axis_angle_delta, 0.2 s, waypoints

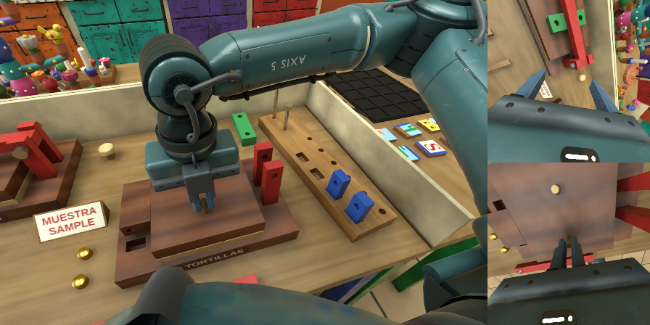R 330 -20 106, 0 0 -100, 0 -100 0, 10. L 453 299 231, 51 9 -85, 76 -50 41, 86. Base. Head -16 46. Camera 106 -23 414, 67 -20 -71, -28 -96 0

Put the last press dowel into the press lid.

right position: 0.0 0.0 -0.4; rotation: -0.28 0.94 0.18 0.2; gripper: 0.0
left position: 0.1 0.0 0.0; rotation: -0.11 0.99 0.02 0.1
base: 0.0 0.0 0.0
